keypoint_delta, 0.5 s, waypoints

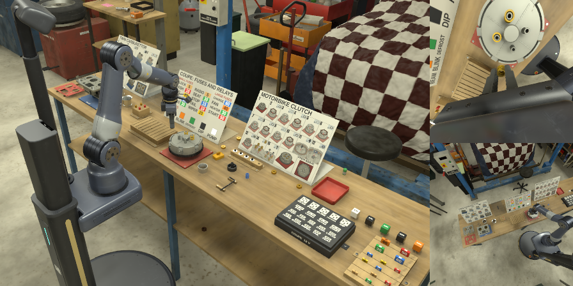R -199 956 1630, 0 100 0, 10 0 -100, 18. Base. Camera 1099, 0 55 84, 100 0 0

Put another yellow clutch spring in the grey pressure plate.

R533511466504500479497499514 B500500500
